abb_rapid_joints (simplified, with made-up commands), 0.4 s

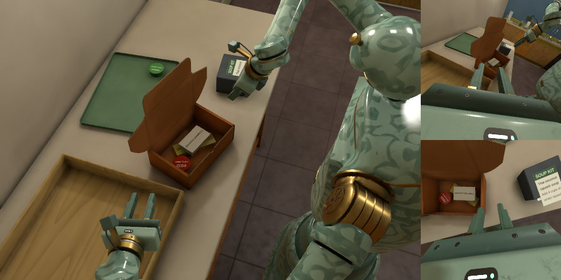R joints 121 27 -108 124 -130 92 68, 452 -89 183, 44 -3 -90, 3 -100 5, 30. L joints 30 64 -5 89 -74 91 -88, 491 351 247, 31 -92 -26, -93 -34 10, 30. Torso joints 322. Base. Camera 180 672 1071, 24 -53 -82, -91 -42 0
T_ROB_R: MoveAbsJ [121.0,27.5,-108.4,123.9,-130.1,91.6,68.4], v10, fine, tool0;
T_ROB_R: g_MoveTo 29.8;
T_ROB_L: MoveAbsJ [30.2,64.0,-4.6,89.0,-73.7,91.5,-87.9], v10, fine, tool0;
T_ROB_L: g_MoveTo 29.7;
Set_torso [322.0];
Set_base [0.0,0.0,0.0];

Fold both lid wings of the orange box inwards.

T_ROB_R: MoveAbsJ [123.2,31.9,-107.0,107.9,-111.2,84.5,23.0], v200, fine, tool0;
T_ROB_L: MoveAbsJ [67.1,53.7,-35.6,79.1,-99.2,106.7,-93.9], v400, fine, tool0;
Set_base [0.2,0.1,0.0];
